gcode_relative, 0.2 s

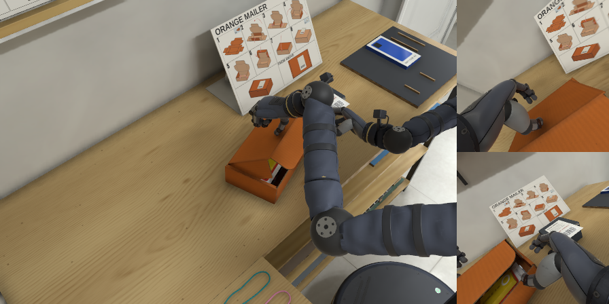R 497 -145 958, 83 37 -41, 43 -90 5, 55, tips 15 11 124, 24 81 126, 6 81 126, -10 40 66, -22 39 60. L 611 -18 1022, 11 -1 -99, -98 14 -11, 39, tips 15 -19 125, 23 -73 125, 7 -73 125, -10 -40 66, -22 -40 60. Base. Camera 348 742 1855, 29 -58 -76, -89 -45 0

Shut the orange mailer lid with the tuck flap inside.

T1 G91 G1 X-13.3 Y3.5 Z-1.7 A-6.5 B1.7 C3.2 S55.1
T2 G91 G1 X0.0 Y0.0 Z0.0 A0.0 B0.0 C0.0 S40.8
T2 M100 (thumb) -0.9 -1.0 0.2
